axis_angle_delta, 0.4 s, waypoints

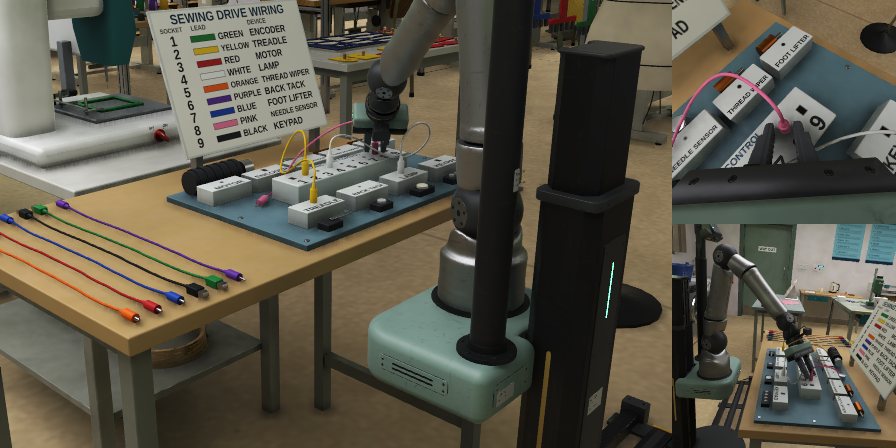R 463 -228 77, 47 -44 -76, -71 -70 -3, 24. Base. Camera -643 1134 539, 63 -70 -34, -74 -67 1

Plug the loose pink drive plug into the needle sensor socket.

position: -0.1 -0.1 2.5; rotation: -0.13 0.89 -0.43 1.1
